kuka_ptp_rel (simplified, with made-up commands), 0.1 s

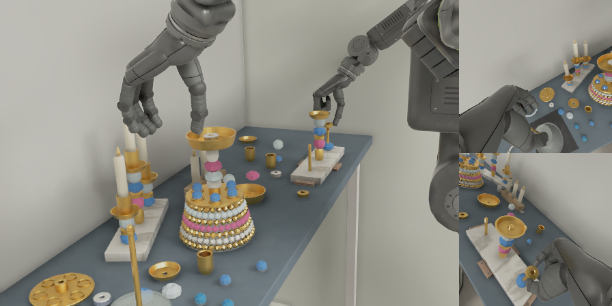R joints 2 101 -38 105 137 -23 -46, 340 -432 103, -7 18 -98, 92 39 0, 13, tips 15 28 124, 15 66 125, 6 44 64, -10 42 57, -21 41 52. L joints 48 117 -43 120 113 -49 13, 327 433 337, 0 -20 -98, -100 0 -1, 47, tips 15 -16 124, 21 -78 126, 4 -78 125, -12 -78 122, -27 -80 109. Torso joints 365. Base. Camera -25 1019 518, 40 -86 -32, -91 -41 -5

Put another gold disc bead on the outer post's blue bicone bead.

R: PTP_REL {A1 -0.29, A2 -0.60, A3 0.11, A4 -0.36, A5 -0.45, A6 0.06, A7 -0.02}
R: GRIP(0.0)
L: PTP_REL {A1 -0.03, A2 -0.02, A3 0.05, A4 0.01, A5 -0.03, A6 -0.01, A7 0.04}
L: GRIP(47.7)
